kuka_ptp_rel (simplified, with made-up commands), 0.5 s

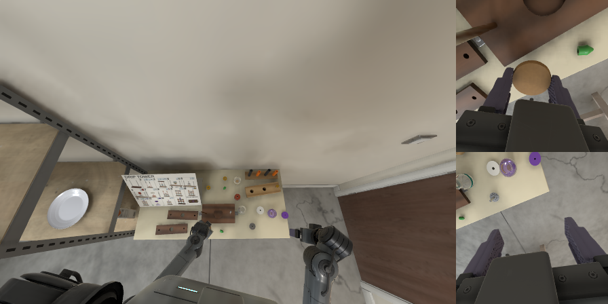R joints -34 -1 8 133 26 -100 -32, 222 -322 358, 0 0 -100, 0 -100 0, 94. L joints -28 -2 -19 76 16 -49 -26, 144 134 65, 0 0 -100, -50 -87 0, 55. Torso joints 758. Base. Head 11 66. Camera 218 12 1107, 40 8 -91, 19 -98 0

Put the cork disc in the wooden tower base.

R: PTP_REL {A1 -0.21, A2 -0.07, A3 -0.15, A4 0.03, A5 0.00, A6 0.14, A7 0.08}
L: PTP_REL {A1 13.27, A2 -4.75, A3 -2.30, A4 -10.82, A5 2.81, A6 -3.55, A7 0.39}
L: GRIP(45.0)
